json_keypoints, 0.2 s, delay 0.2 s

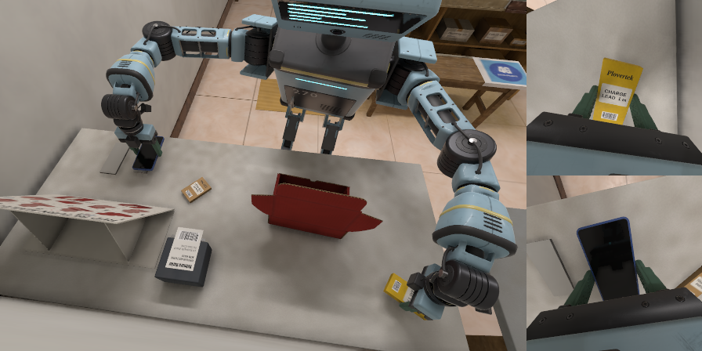R 491 -532 61, 1 0 -100, -23 97 0, 72. L 693 370 58, -1 0 -100, 94 -34 -1, 55. Base. Camera 883 14 770, -51 -15 -85, -30 95 1
{"right": {"points": [489.8, -531.9, 181.5, 501.1, -576.1, 61.4, 479.9, -487.0, 61.5]}, "left": {"points": [694.5, 369.8, 178.5, 728.7, 357.5, 58.1, 658.1, 383.1, 58.8]}, "base": [0.0, 0.0, 0.000]}

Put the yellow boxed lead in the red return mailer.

{"right": {"points": [487.0, -531.7, 184.0, 498.1, -572.9, 64.0, 478.2, -489.6, 64.1]}, "left": {"points": [691.4, 371.0, 180.5, 723.7, 359.1, 60.5, 658.8, 382.9, 60.6]}, "base": [-67.7, 9.6, 0.101]}
